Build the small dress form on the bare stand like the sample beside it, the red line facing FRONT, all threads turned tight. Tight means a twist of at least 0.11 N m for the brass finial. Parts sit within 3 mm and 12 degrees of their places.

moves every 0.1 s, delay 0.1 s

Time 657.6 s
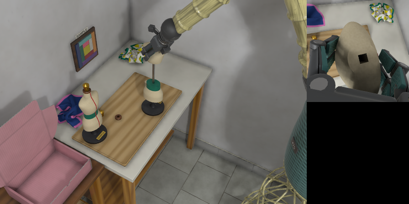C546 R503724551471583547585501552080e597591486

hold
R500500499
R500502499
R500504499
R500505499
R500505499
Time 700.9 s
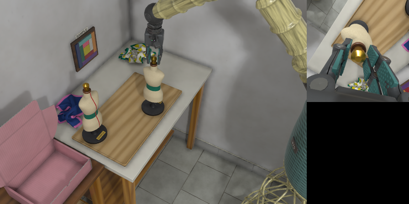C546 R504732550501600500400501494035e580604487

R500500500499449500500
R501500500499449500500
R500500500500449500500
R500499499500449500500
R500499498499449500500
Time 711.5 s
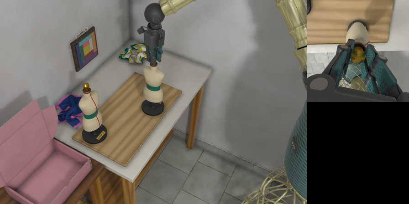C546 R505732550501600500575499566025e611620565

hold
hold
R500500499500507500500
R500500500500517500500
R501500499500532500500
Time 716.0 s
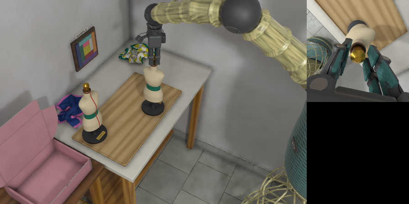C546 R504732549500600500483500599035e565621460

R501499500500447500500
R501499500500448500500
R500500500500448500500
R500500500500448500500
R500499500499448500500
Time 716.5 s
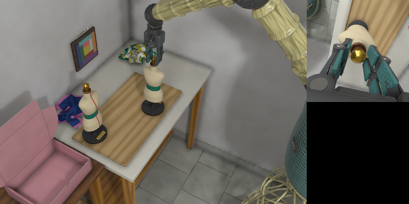C546 R504732549500600500408500538035e574609475

R501499500499448500500
R501500500500448500500
R500500499500448500500e516491533
R499499499500448500500
R500499499500448500500
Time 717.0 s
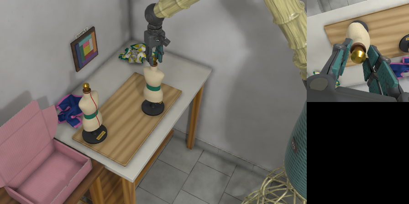C546 R504732550500600500418500443035e584602495

R501499500500448500500
R501500500500448500500
R500500499500448500500
R500500499500448500500
R500499500499448500500
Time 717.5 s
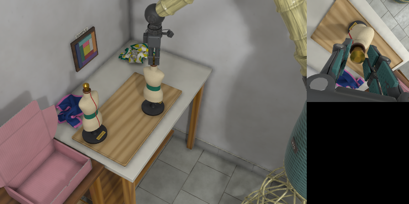C546 R505732550500600501513500401035e595601521

R500500500499447500500
R500500500500448500500
R500500499500448500500
R500499499500448500500
R501500499500448500500
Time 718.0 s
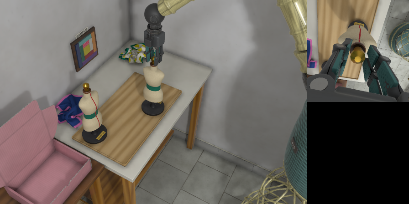C546 R505732550501600500586500449035e602605539

R501500500500448500500
R500500500500448500500
R500500499500448500500
R500500499500448500500
R500500499499448499500
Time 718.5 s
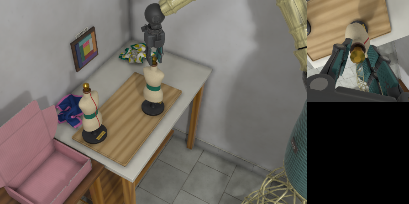C546 R505732550500600501589499545035e609616559

R500500499499448499500
R500500499500451500500
R501500499500470501500
R501499499500490500500
hold
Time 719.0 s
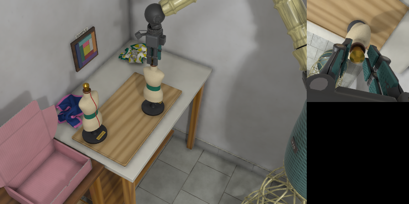C546 R505733550501600500533499594035e613626571

R499499498500500500485
R500500499
hold
hold
hold
R501500499500500500492
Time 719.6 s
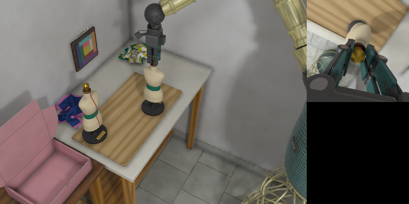C546 R505733550501600500533499595025e612626571

hold
hold
R501500499500507500500
R501500500500516500500e499496496
R501500499500530500500
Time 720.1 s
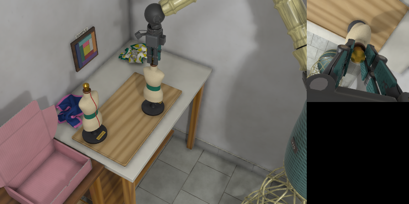C546 R505733550501600500540499592024e612625570

R501500499500542500500
R500500499500548500500
R500500499500549500500
R501500499501550500500
R501500500501549499500
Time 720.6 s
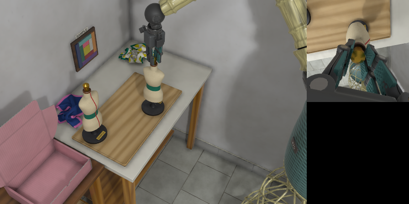C546 R505733550500600499594500534024e609614557

R501500500501549499500e489482469
R501500499501549499500
R501500499500549499500
R500500499500549499500
R501500499501548499500
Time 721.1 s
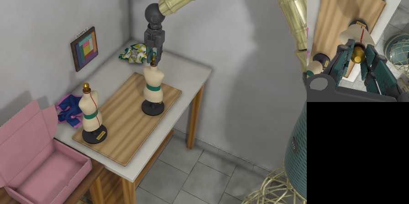C546 R505733550500600499588500452024e604607544

R501500499501548499500
R500500500501548499500
R501500500500549499500
R501500499500549499500
R501500499501548499500
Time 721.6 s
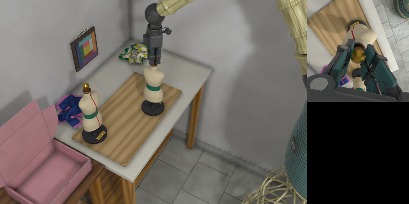C546 R505732550500600499506499400024e594601519

R501500500501549499500
R500500499501549499500
R500500499501549499500
R501500500501547499500
R501499500501540499500
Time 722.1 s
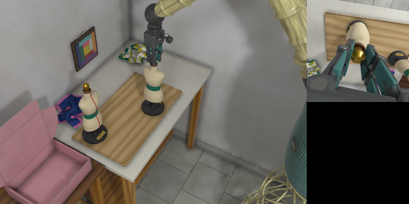C546 R504732550500600499429499429024e587601502

R501499500501533499500
R501499500501529499500
R501499500501528499500
R500499499501528499500
R500499499501528499500
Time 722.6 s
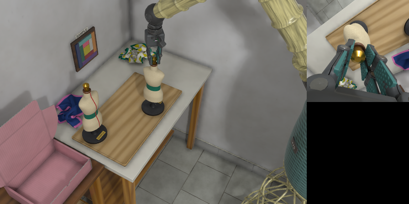C546 R504732550500600499400500492024e579605486

R501499499500529499500
R501499500500529500500
R500499500500528500500
R500499499501527499500
R500499499501521499500
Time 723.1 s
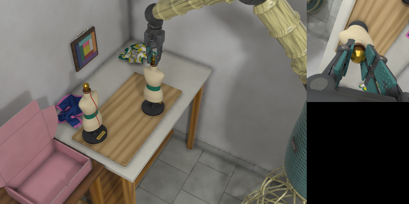C546 R504732549500600499408500540024e575608478

R500499499500513500500
R500499499500498500500
hold
hold
R500499499
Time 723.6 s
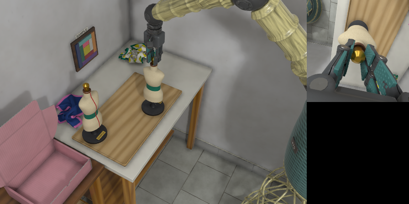C546 R504732549500600500416500554024e573610475

hold
R500499500500500500500
R500499499500505500500
R500499499500512500500
R500499499500515500500
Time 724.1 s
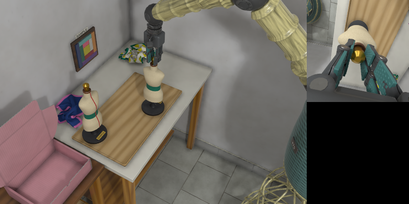C546 R504732549500600500419500558024e572611473

R500499499500516500500
R500499499500516500500
R500499499500515500500
R500499499500510500500
hold
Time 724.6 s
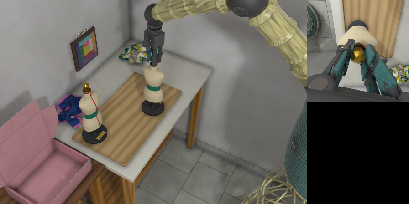C546 R504732549500600500437500578024e570614469

hold
R501499500500501500521
hold
hold
hold
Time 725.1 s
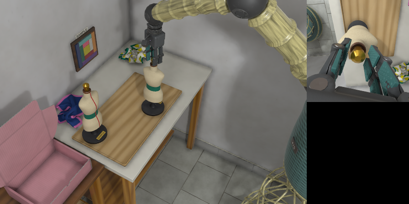C546 R504732549500600500439500579046e570614469

R500499500500500500504
R500487500
R501472499500500500508
R505460497502500503500
R510455495504499507505
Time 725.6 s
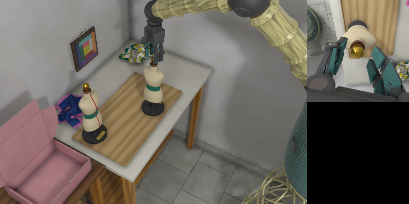C546 R504727549500600499439500579058e572611468

R517464492505499512500e537472478
R522477490506499515504e542471478
R523487489507500516500
R522491490507500516500
R519494492505501513500
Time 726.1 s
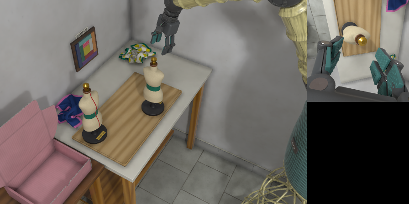C546 R513710545477597510441478577068e593596458

R514495494504501509500
R507498497502500505500
R501500499500500502503
R499500500500500500500
hold
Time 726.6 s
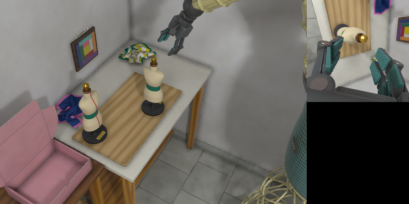C546 R520708543462591516446464576068e607588458

hold
R501500499
hold
R500500500
hold
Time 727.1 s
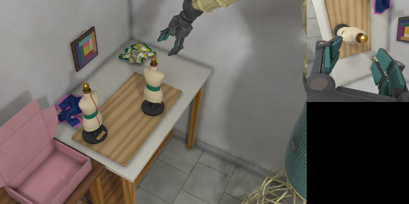C546 R520708543462591516446464576071e606588458

hold
hold
hold
hold
hold
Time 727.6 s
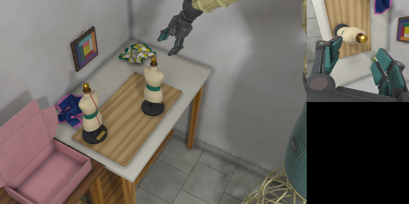C546 R519708543462591516446464576071e606589458

hold
hold
hold
hold
hold
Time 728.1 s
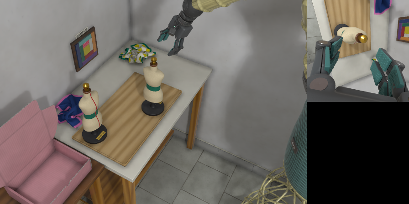C546 R519708543462591516446464576071e606589458

done
